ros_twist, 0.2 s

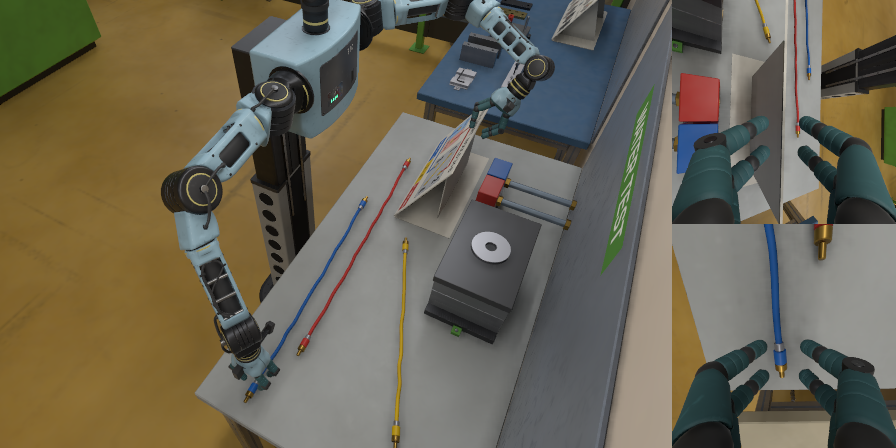R 220 -634 882, 0 0 -100, 100 -2 0, 33, tips 19 -25 131, 19 25 131, -19 25 131, -19 -25 131. L 455 243 1100, -45 -35 -82, -87 -1 49, 31, tips 19 23 131, 19 -23 131, -19 -23 131, -19 24 131. Base. Camera 611 -926 1981, -31 56 -77, 88 47 -1

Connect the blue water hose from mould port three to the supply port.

right_twist: {linear: {x: 0.000, y: 0.000, z: 0.000}, angular: {x: 0.00, y: 0.00, z: 0.00}}
right_gripper: {position: 0.034}
right_thumb: {thumb_x: 0.000, thumb_y: 0.000, thumb_z: 0.000}
right_index: {index_x: 0.000, index_y: 0.000, index_z: 0.000}
right_middle: {middle_x: 0.000, middle_y: 0.000, middle_z: 0.000}
right_ring: {ring_x: 0.000, ring_y: 0.000, ring_z: 0.000}
left_twist: {linear: {x: -0.042, y: 0.004, z: -0.074}, angular: {x: 0.00, y: 0.00, z: 0.00}}
left_gripper: {position: 0.024}
left_thumb: {thumb_x: 0.000, thumb_y: -0.009, thumb_z: 0.000}
left_index: {index_x: 0.000, index_y: 0.007, index_z: 0.000}
left_middle: {middle_x: 0.000, middle_y: 0.007, middle_z: 0.000}
left_ring: {ring_x: 0.000, ring_y: -0.007, ring_z: 0.000}
cmd_vel: {linear: {x: 0.000, y: 0.000}, angular: {z: 0.00}}
